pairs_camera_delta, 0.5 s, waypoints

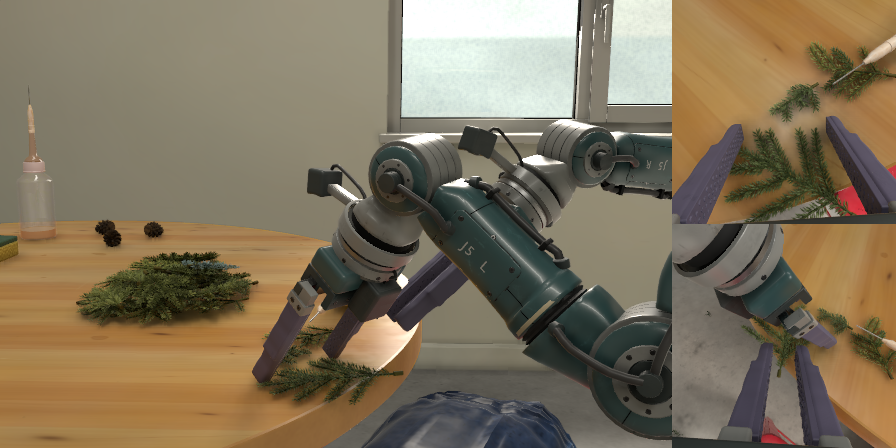R 62 82 690, -74 66 -12, -29 -16 95, 21. L -33 127 707, -42 73 54, 70 -12 70, 80. Camera 259, 0 -99 -17

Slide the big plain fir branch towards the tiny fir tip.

R: position x=+0 y=+27 z=+3 rotation rx=+0.0 ry=+1.2 rz=+0.8 | L: position x=-1 y=-17 z=-1 rotation rx=+0.0 ry=+1.1 rz=-0.2 grip=-40
